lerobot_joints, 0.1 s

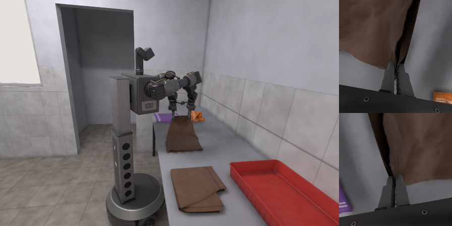R joints 103 -3 -110 120 -70 -2 55, 381 -26 136, 8 -4 -100, -42 -91 0, 4. L joints 101 -21 -119 59 -68 29 -33, 518 -90 143, -8 4 -100, 42 91 0, 6. Torso joints 760. Base. Camera -477 -1204 638, 54 79 -30, 83 -56 4
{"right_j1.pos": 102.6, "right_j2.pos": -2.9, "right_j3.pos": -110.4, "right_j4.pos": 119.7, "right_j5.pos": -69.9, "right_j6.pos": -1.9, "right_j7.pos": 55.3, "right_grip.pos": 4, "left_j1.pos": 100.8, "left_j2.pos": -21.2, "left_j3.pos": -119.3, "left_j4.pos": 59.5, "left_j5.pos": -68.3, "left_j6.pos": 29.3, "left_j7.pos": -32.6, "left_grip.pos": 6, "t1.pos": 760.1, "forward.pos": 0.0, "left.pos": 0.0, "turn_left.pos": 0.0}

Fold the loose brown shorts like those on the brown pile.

{"right_j1.pos": 103.5, "right_j2.pos": -2.7, "right_j3.pos": -109.6, "right_j4.pos": 120.2, "right_j5.pos": -70.1, "right_j6.pos": -0.9, "right_j7.pos": 55.8, "right_grip.pos": 0, "left_j1.pos": 101.8, "left_j2.pos": -20.8, "left_j3.pos": -118.5, "left_j4.pos": 60.5, "left_j5.pos": -68.9, "left_j6.pos": 29.5, "left_j7.pos": -32.3, "left_grip.pos": 5, "t1.pos": 760.2, "forward.pos": 0.0, "left.pos": 0.0, "turn_left.pos": 0.0}
